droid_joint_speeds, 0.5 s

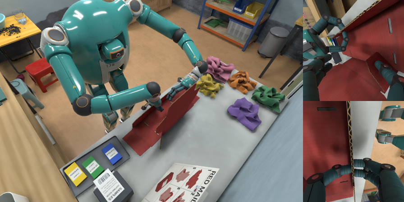R joints 75 32 -63 88 82 -80 -113, 439 14 819, -15 27 -95, -99 -1 15, 0, tips 0 -10 128, 12 5 130, -12 5 130. L joints 57 47 -41 79 -68 64 89, 527 87 872, -1 -82 -57, 37 52 -77, 99, tips 0 59 145, 12 -58 147, -12 -57 147. Torso joints 464. Base. Camera 823 -436 1633, -41 45 -79, 72 69 2

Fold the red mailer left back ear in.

[0.00, 0.00, 0.00, 0.00, 0.00, 0.00, 0.00, 1.00, 0.000, 0.000, 0.000, 0.000, 0.000, 0.000, 0.000, 0.000, 0.000, 0.02, 0.04, -0.02, 0.03, 0.03, 0.00, 0.23, 0.23, 0.000, 0.000, 0.000, 0.000, 0.000, 0.000, 0.000, 0.000, 0.000, 0.000, 0.000, 0.000, 0.000]
